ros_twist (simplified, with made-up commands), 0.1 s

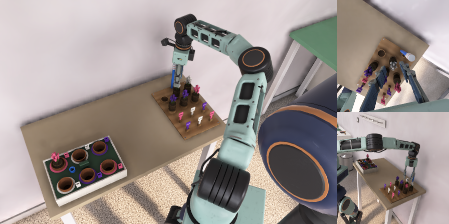R 278 -571 127, 1 -1 -100, 6 -100 1, 47. Base. Camera 117 355 1018, 13 -63 -77, -96 -28 7

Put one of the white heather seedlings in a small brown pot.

twist: {linear: {x: 0.003, y: 0.003, z: -0.129}, angular: {x: 0.00, y: 0.00, z: 0.00}}
gripper: {position: 0.047}
cmd_vel: {linear: {x: 0.000, y: 0.000}, angular: {z: 0.00}}
